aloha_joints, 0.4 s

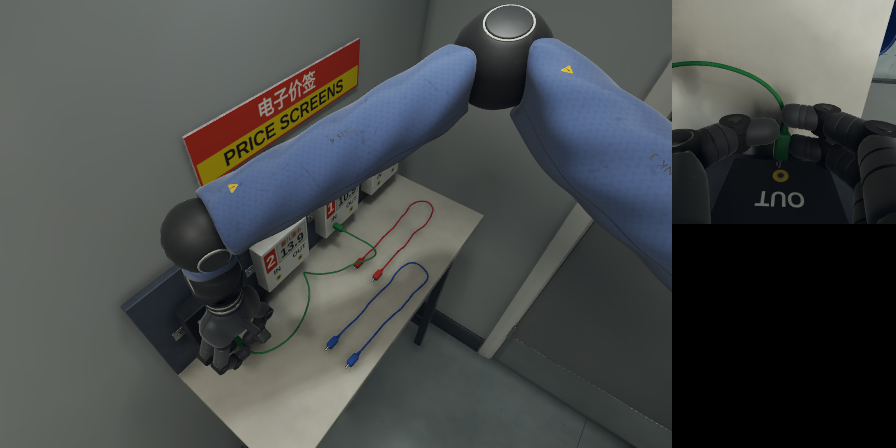R joints 104 21 -113 99 -70 9 73, 775 -30 888, 3 0 -100, -8 100 0, 4, tips 0 -16 158, 15 7 159, -15 15 160. Torso joints 659. Camera 428 76 1597, 46 -48 -75, -73 -69 0
[1.821, 0.363, -1.977, 1.725, -1.214, 0.149, 1.267, 0.03, 0.000, -0.016, 0.158, 0.015, 0.007, 0.159, -0.015, 0.015, 0.160, 0.659]

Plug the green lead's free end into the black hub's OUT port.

[1.818, 0.344, -1.987, 1.676, -1.220, 0.183, 1.179, 0.00, 0.000, -0.009, 0.155, 0.015, 0.004, 0.157, -0.015, 0.008, 0.157, 0.659]
